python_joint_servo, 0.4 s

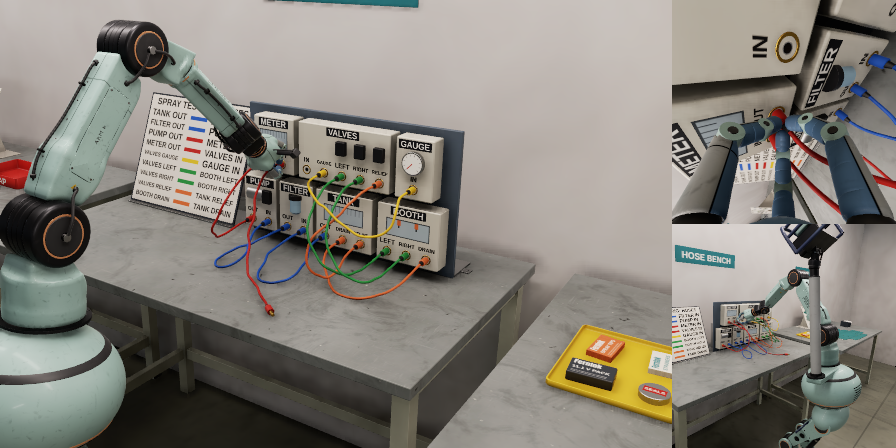R joints 5 23 102 121 21 76, 679 15 234, 82 23 -52, -57 35 -75, 7, tips 0 -11 145, 11 4 145, -11 5 146. Torso joints 256. Base. Camera -787 -1092 748, 79 50 -35, 53 -85 1
arm.servo_j([0.086, 0.401, 1.783, 2.110, 0.359, 1.329])
arm.gripper.move(0.007)
arm.move_thumb(0.000, -0.011, 0.145)
arm.move_index(0.011, 0.004, 0.145)
arm.move_middle(-0.011, 0.005, 0.146)
torso.move(0.256)
base.move(0.000, 0.000, 0.000)

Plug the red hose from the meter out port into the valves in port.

arm.servo_j([0.081, 0.342, 1.828, 2.094, 0.335, 1.363])
arm.gripper.move(0.026)
arm.move_thumb(0.000, -0.020, 0.146)
arm.move_index(0.018, 0.010, 0.147)
arm.move_middle(-0.018, 0.010, 0.146)
